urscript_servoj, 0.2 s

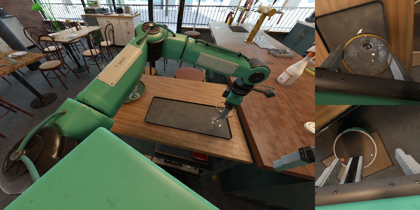R joints 113 60 -80 140 -60 100 -96, 349 -223 281, 0 -1 -100, 0 -100 1, 110. L joints 107 8 -106 85 107 -78 -22, 600 -56 160, 0 -1 -100, -100 9 0, 89. Torso joints 621. Base. Camera 144 48 563, 56 36 -74, 53 -85 -1
servoj([1.9687, 1.0469, -1.3893, 2.4480, -1.0540, 1.7396, -1.6777]) # right
rq_move(0) # right
servoj([1.8678, 0.1350, -1.8472, 1.4850, 1.8744, -1.3606, -0.3765]) # left
rq_move(48) # left
set_torso([0.621])
set_base([0.000, 0.000, 0.0000])

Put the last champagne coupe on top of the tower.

servoj([1.9703, 1.0469, -1.3884, 2.4472, -1.0521, 1.7412, -1.6777]) # right
servoj([1.9278, 0.2548, -1.8483, 1.5780, 1.9059, -1.3871, -0.4096]) # left
rq_move(61) # left
set_torso([0.620])
set_base([0.000, 0.000, -0.0002])
